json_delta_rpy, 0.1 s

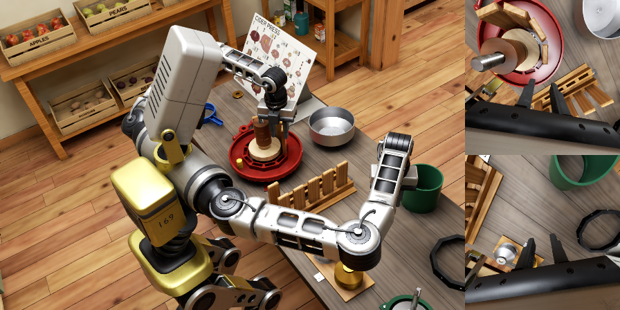R 441 -379 152, 0 1 -100, 65 -76 0, 30. L 405 17 182, 0 0 -100, 53 -85 0, 30. Base. Camera -253 -817 1139, 36 63 -69, 78 -61 -16

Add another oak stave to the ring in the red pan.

{"left": {"position": {"x": -12.0, "y": -10.0, "z": -1.3}, "rotation": {"roll": 0.0, "pitch": 0.0, "yaw": -3.6}}}
